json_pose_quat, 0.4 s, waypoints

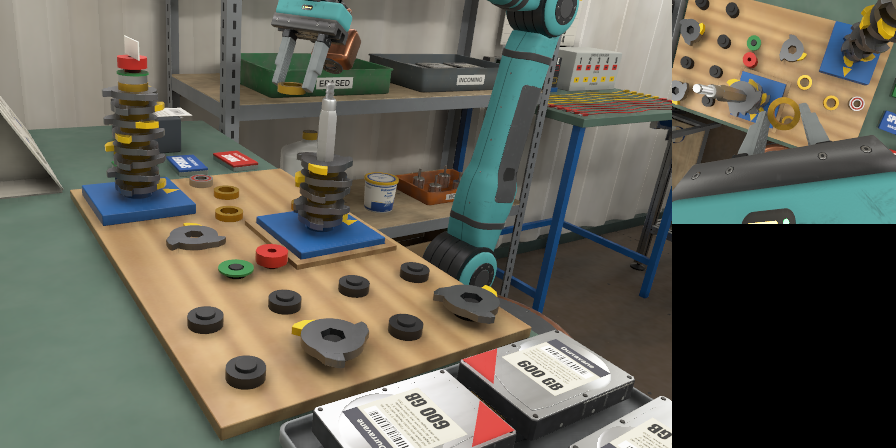R 541 180 1092, 34 29 -90, 66 -75 0, 43. Camera 833 1107 1255, -35 -86 -38, -93 35 8
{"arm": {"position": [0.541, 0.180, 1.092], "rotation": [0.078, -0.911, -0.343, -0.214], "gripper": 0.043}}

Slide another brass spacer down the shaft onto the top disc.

{"arm": {"position": [0.519, 0.271, 1.141], "rotation": [0.082, -0.910, -0.345, -0.215], "gripper": 0.030}}
